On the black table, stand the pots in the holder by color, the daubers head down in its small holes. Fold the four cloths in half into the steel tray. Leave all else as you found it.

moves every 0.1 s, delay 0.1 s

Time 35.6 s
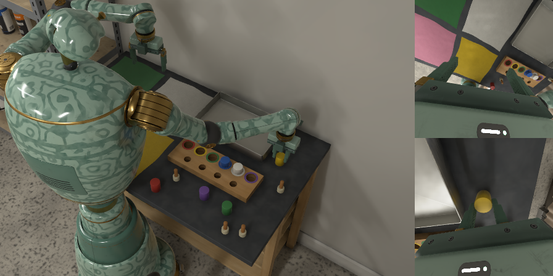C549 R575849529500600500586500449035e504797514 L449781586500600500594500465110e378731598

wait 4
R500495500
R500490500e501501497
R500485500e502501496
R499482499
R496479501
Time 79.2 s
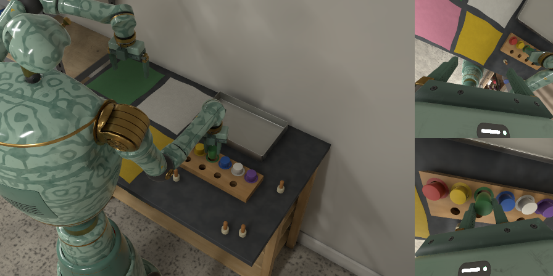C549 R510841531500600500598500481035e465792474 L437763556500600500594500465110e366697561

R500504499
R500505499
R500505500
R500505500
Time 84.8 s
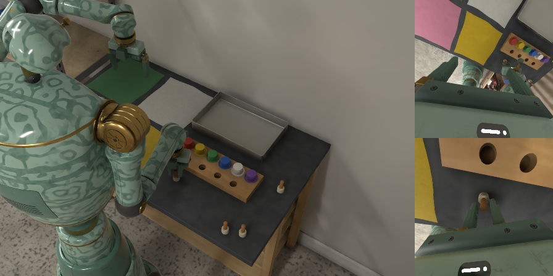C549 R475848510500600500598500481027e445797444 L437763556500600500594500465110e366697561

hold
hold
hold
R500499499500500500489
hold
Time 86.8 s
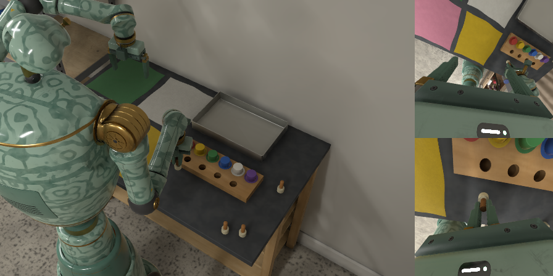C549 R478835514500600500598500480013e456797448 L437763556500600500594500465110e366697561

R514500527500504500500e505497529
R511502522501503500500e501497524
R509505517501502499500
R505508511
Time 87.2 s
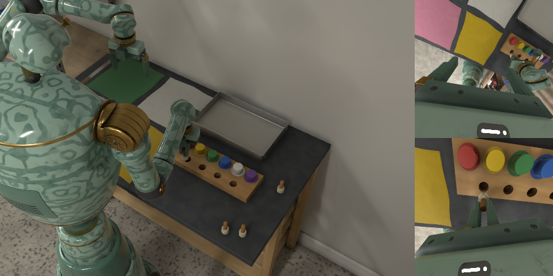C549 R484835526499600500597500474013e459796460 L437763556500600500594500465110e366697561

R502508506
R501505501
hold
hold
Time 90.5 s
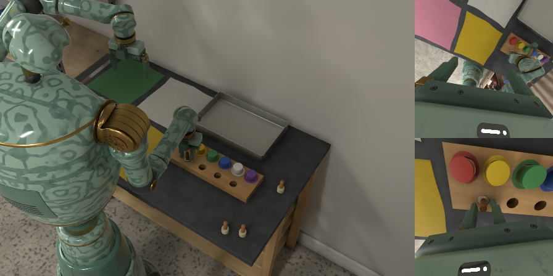C549 R485847529500600500596500473030e452796464 L437763556500600500594500465110e366697561

hold
R500493499
R500484499
R500475499
R501470498500500500503e518500496
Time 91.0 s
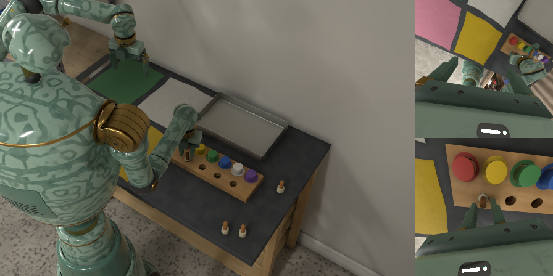C549 R485842529500600500596500473030e453796464 L437763556500600500594500465110e366697561

R507472487
R513480472500501501500
R517489461499502501500
R519496457499502501500
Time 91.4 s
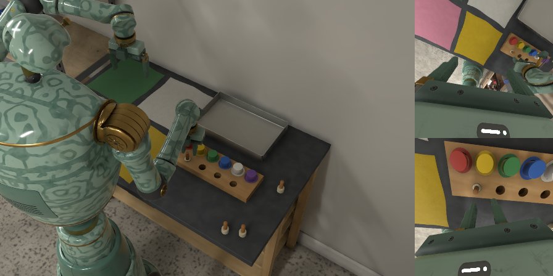C549 R489832521501600501596500472033e460796458 L438763556500600500594500465110e366697561

R520500456e508500463
R521501456500502500504e506498464
R521500456500502500500
R520500456499502500500
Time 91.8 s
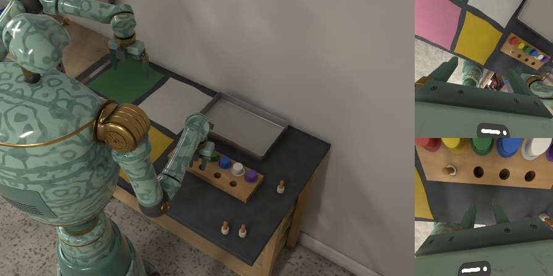C549 R497832503500600501595500470037e463796443 L437763556500600500594500465110e366697561

R519500457
R520500457499502500504
R520500456
R520501456500502500500e496493475
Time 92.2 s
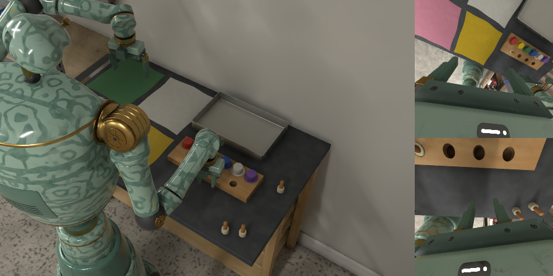C549 R505832485500600500595500468041e462795431 L437763556500600500594500465110e366697561

R520500457
R520500457500502500503
R519500458e493497488
R518501460499502500500e491499496
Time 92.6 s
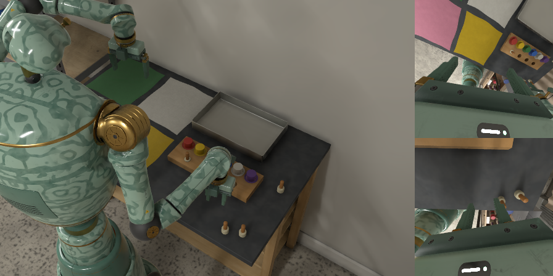C549 R513832467500600501594500466044e459792422 L437763556500600500594500465110e366697561

R515506467e490503505
R512512475e489505512
R507515485e489506516
R504514492e491505516
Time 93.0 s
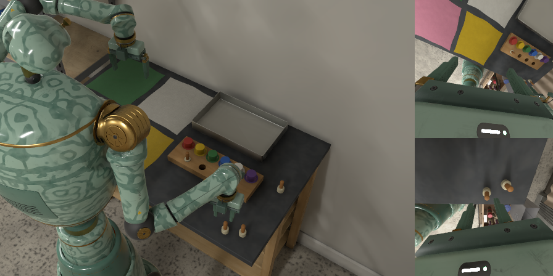C549 R519835454500600500593500464044e455793422 L437763556500600500594500465110e366697561

R501510497e494504512
R500504499500500500500
hold
hold
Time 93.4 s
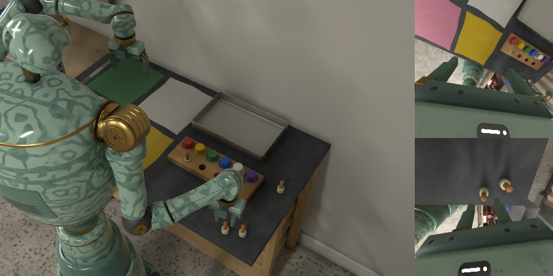C549 R520838452500600500593500464044e453794427 L437763556500600500594500465110e366697561

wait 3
R499500501
hold
hold
R500503501500500500497
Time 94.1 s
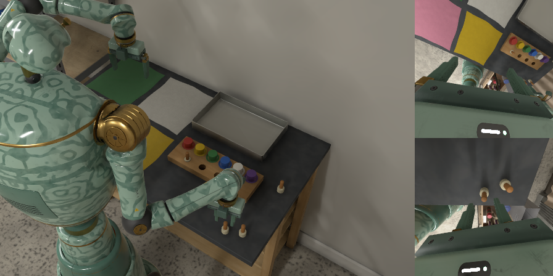C549 R520838453500600500593500464044e453794427 L437763556500600500594500465110e366697561

R500508501500500500491e495503512
R501513501e494504515
R501515501500500499495e494503514
R500515500
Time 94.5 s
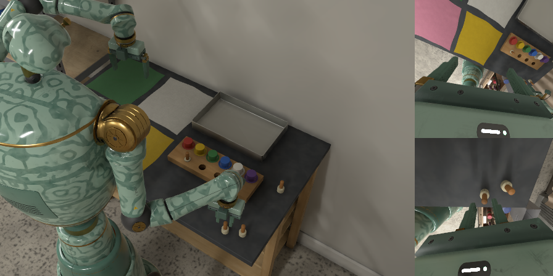C549 R520842453500600500593500465035e451795431 L437763556500600500594500465110e366697561

R499514500
R500511500
R500507501
R500503500
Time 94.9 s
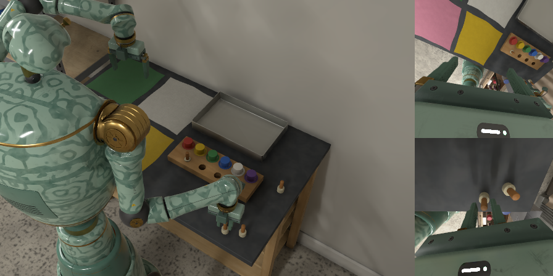C549 R520847453500600500593500464030e449796435 L437763556500600500594500465110e366697561

hold
R500500499500500500500
R500500500500500500487
hold
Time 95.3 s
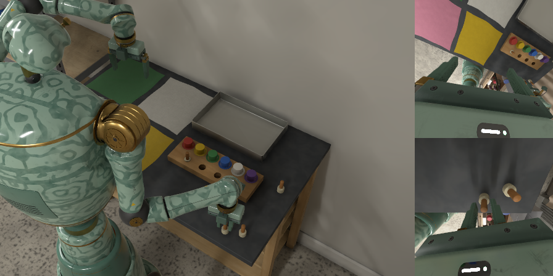C549 R520848453500600500593500464030e449796436 L437763556500600500594500465110e366697561

hold
hold
R499499500500500500490
hold
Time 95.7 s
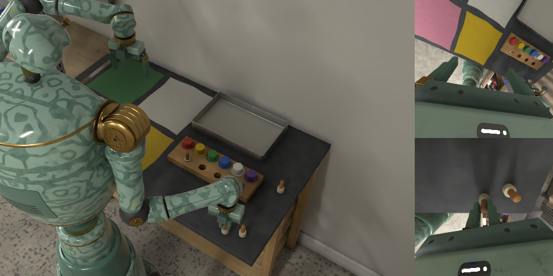C549 R520848453500600500593500464013e449796436 L437763556500600500594500465110e366697561

hold
R500500499
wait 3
R500497500
R500495500
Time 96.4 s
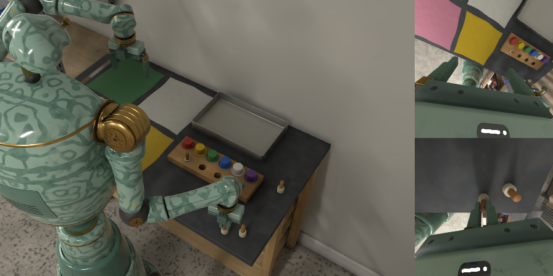C549 R520848453500600500593500464013e449796436 L437763556500600500594500465110e366697561

R500493500
R500490500
R500482500
R499476501e508497483
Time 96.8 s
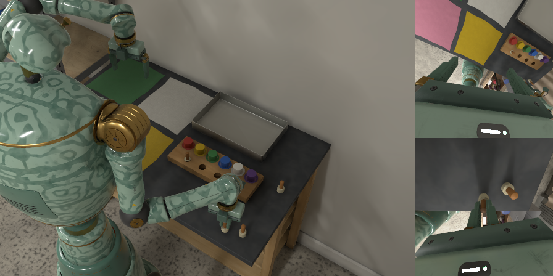C549 R520845453500600500593500464013e450796434 L437763556500600500594500465110e366697561

R497475507
R495478516
R492486526
R490495532500499501500
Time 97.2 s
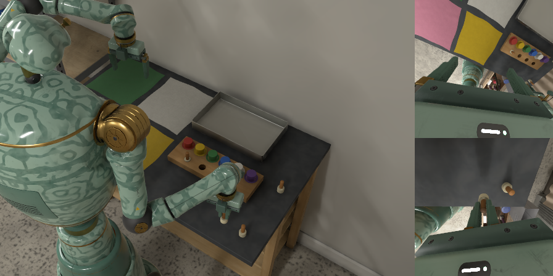C549 R519835458501600500593499464013e453795429 L437763556500600500594500465110e366697561

R489499535
R489500535500499500500e501502514
R489500534e501502514
R489499534501499500500
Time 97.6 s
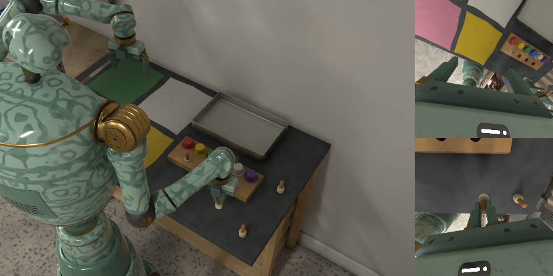C549 R514835472500600499594499466013e454796434 L437763556500600500594500465110e366697561

R488499534
R488499535500499500500
R489500534500498500500
R489499534e502501520
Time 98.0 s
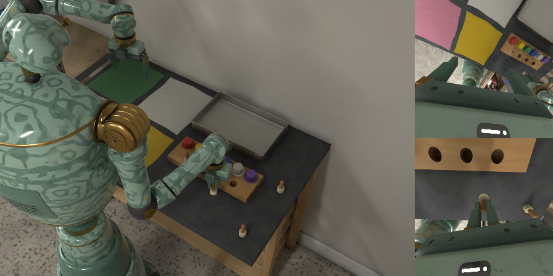C549 R510835487500600499594500467013e454797442 L437763556500600500594500465110e366697561

R489499534e502501520
R489499534e501500522
R489499534501499500500e499499524
R489499534e498498524
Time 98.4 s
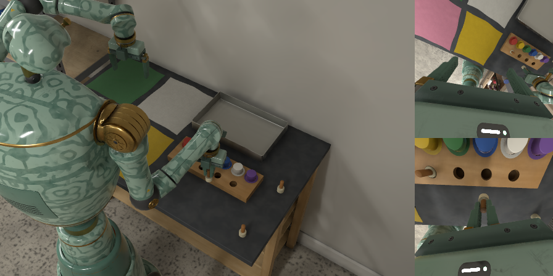C549 R505835501500600500595500468013e455797451 L438763556500600500594500465110e366697561

R489499533500499500500
R490500531
R491502526500499500500
R493505520
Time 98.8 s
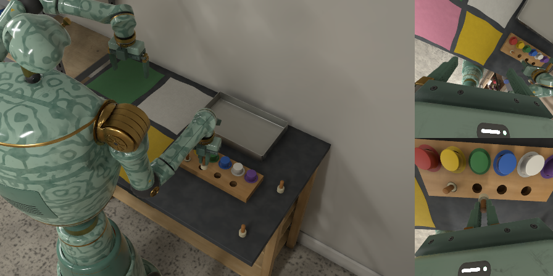C549 R501835514499600500595500469013e455796461 L437763556500600500594500465110e366697561

R495507512
R497508506
R499506502
hold
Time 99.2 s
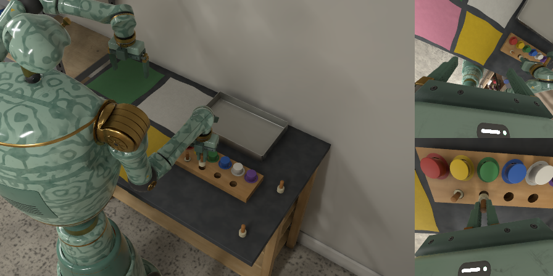C549 R500838519499600500595500469013e452795466 L437763556500600500594500465110e366697561

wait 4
R500499499
R501499498
hold
hold
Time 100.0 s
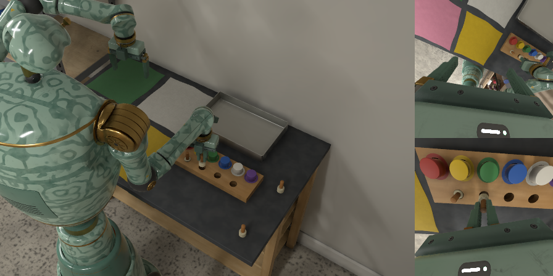C549 R500838519500600500595500469013e452795466 L437763556500600500594500465110e366697561

hold
R499501500
R500502500
R500503499
R500503499
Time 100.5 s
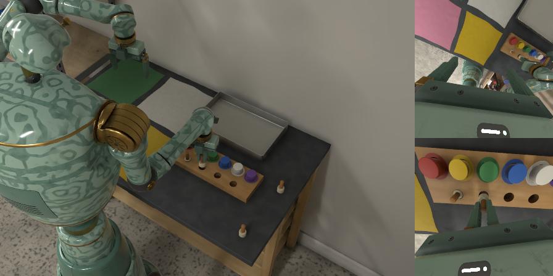C549 R500839519500600500595500469013e452795466 L437763556500600500594500465110e366697561

R500503499
R500504500
R500504500
R499505500e500501498
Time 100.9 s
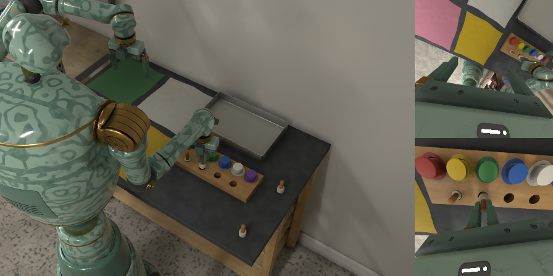C549 R500840519500600500595500469013e451795467 L437763556500600500594500465110e366697561

R499505499e501501496
R500505499e502501496
R500504500e502500497
R500504500e501500498
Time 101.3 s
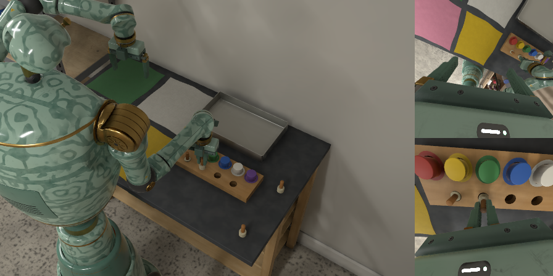C549 R500843519500600500595500469013e451795466 L437763556500600500594500465110e366697561

R500505500
R500505499
R500504500
R500504500
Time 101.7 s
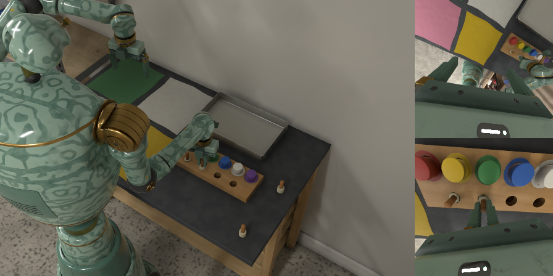C549 R500845519499600500595500469013e451795465 L437763556500600500594500465110e366697561

R500505500
R500505500
R500504500
R500500500
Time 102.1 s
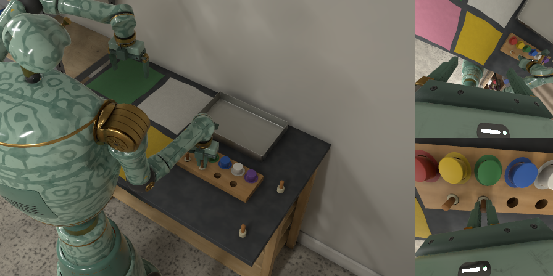C549 R500847519499600500595500469013e451795466 L437763556500600500594500465110e366697561

hold
hold
hold
hold
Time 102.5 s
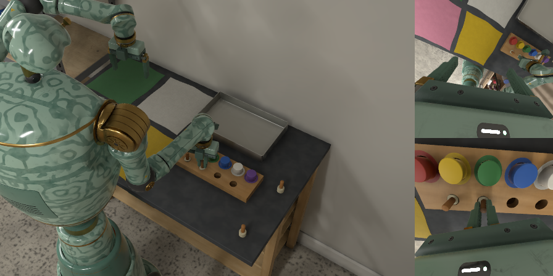C549 R500847519500600500595500469013e451795466 L437763556500600500594500465110e366697561

hold
R500500499500500500517
hold
hold
R499499500
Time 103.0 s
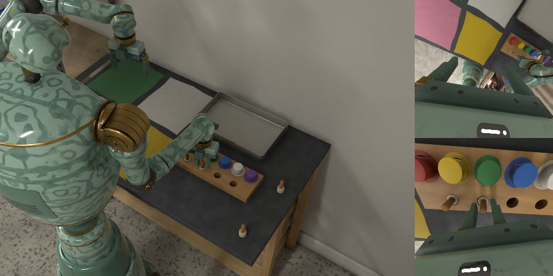C549 R500847519500600500595500469030e451795466 L437763556500600500594500465110e366697561

hold
R500494500
R500486500
R500476499
R501470498500500500503
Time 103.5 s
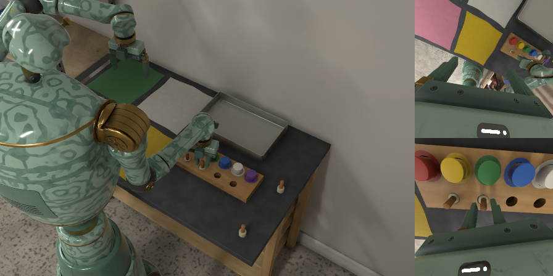C549 R500844519500600500595500469030e451795466 L437763556500600500594500465110e366697561

R506472489500496500500e520502485
R512478478500492500500e526503474
R517486467500488500500
R520494461500487501500
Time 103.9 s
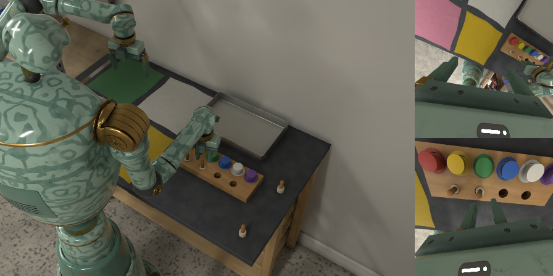C549 R502833514501600500597500474033e458796460 L437763556500600500594500465110e366697561

R520499459500486501500
R521500459500486501504
R521500459500486500500
R521500459499486500500e511495467
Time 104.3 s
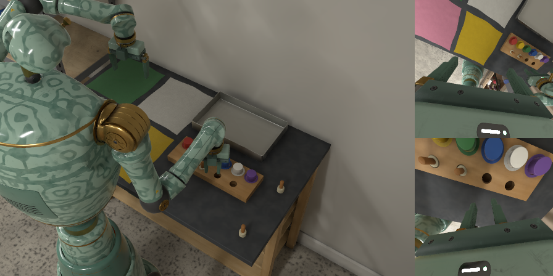C549 R510832498500600501600500494036e464796446 L437763556500600500594500465110e366697561

R521500459499486500500e511494468
R521500459500486500504e508493470
R521500460500486500500
R521500460500486500500e501495480
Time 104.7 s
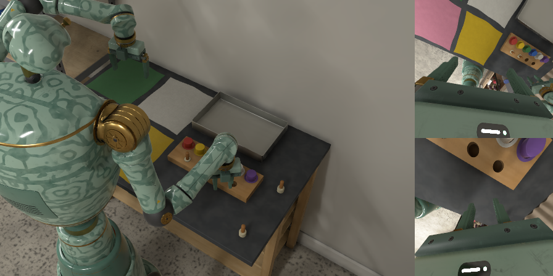C549 R519832481500600500599500515041e468794433 L438763556500600500594500465110e366697561

R521500460500486500500e498497486
R520500460500486500503e496499492
R520500461500487500500e497500497
R518502463500487500500e498500499
